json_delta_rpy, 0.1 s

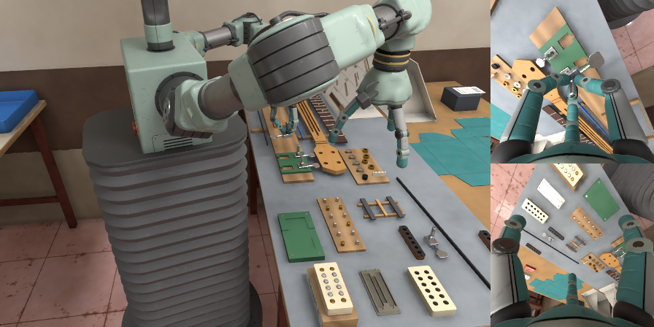R 376 -396 338, 0 0 -100, 0 100 0, 142, tips 0 -82 147, 71 41 147, -71 41 147. L 402 60 133, 4 -11 -99, -94 34 -8, 8, tips 0 12 146, 10 -6 146, -11 -5 146. Base. Camera -72 -928 709, 26 80 -55, 95 -32 -2

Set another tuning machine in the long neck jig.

{"left": {"position": {"x": 0.3, "y": -1.0, "z": -17.4}, "grip": 0.00}}
